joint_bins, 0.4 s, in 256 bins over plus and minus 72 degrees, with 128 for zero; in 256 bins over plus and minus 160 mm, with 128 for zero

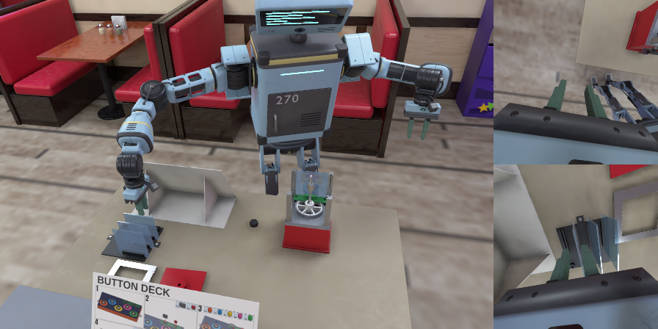R joints 92 80 -103 70 97 -69 -80, 380 -660 163, 0 0 -100, 93 -36 0, 23. L joints 57 72 -29 124 86 -102 19, 376 365 344, 15 -7 -99, -42 -91 0, 36. Torso joints 500. Base. Camera 1439 -381 1074, -81 9 -58, 14 99 -5

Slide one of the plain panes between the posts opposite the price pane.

127 128 128 127 129 129 127 53 128 128 128 128 128 128 128 82 128 128 128 128
